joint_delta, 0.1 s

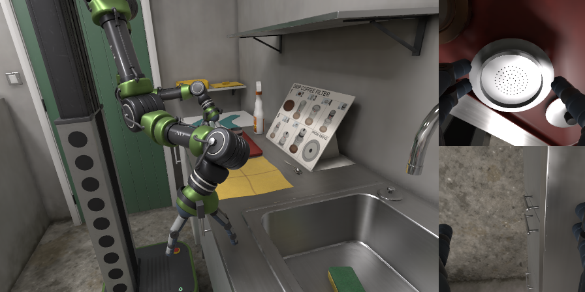R joints 60 11 80 -36 -110 -67, 235 -617 34, 0 0 -100, 100 0 0, 126, tips 0 -75 146, 12 74 147, -12 74 147. L joints -18 -11 107 26 -66 136, 410 70 43, -1 1 -100, 54 -84 -1, 84, tips 0 51 145, 12 -50 147, -12 -50 147. Torso joints 816. Base. Camera 189 -1086 453, 20 91 -36, 97 -24 -6

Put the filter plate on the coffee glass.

R500500500500500500500 L521502593494406527485t500492500i500506500m500505501
